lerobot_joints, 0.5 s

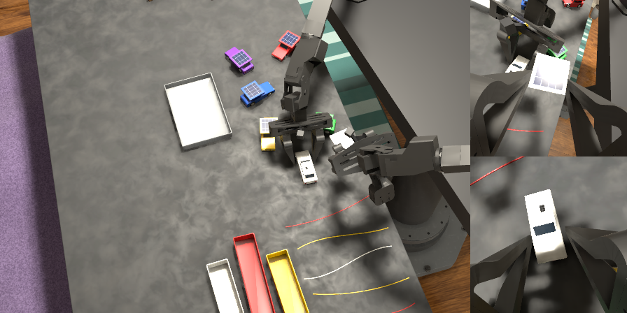R joints 45 46 70 32 35 124, 461 25 834, 16 59 -80, 98 -20 5, 46. L joints 37 16 101 50 46 98, 391 86 948, 1 -69 -72, -100 -4 2, 44. Camera 852 690 2202, -15 -47 -87, -92 38 -5
{"right_j1.pos": 45.4, "right_j2.pos": 45.8, "right_j3.pos": 69.9, "right_j4.pos": 31.7, "right_j5.pos": 34.9, "right_j6.pos": 124.5, "right_grip.pos": 70, "left_j1.pos": 36.5, "left_j2.pos": 16.3, "left_j3.pos": 100.6, "left_j4.pos": 50.4, "left_j5.pos": 45.5, "left_j6.pos": 98.2, "left_grip.pos": 67}

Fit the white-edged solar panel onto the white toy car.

{"right_j1.pos": 45.6, "right_j2.pos": 45.9, "right_j3.pos": 69.9, "right_j4.pos": 31.9, "right_j5.pos": 34.1, "right_j6.pos": 124.8, "right_grip.pos": 70, "left_j1.pos": 36.5, "left_j2.pos": 16.3, "left_j3.pos": 100.6, "left_j4.pos": 50.4, "left_j5.pos": 45.5, "left_j6.pos": 98.2, "left_grip.pos": 51}
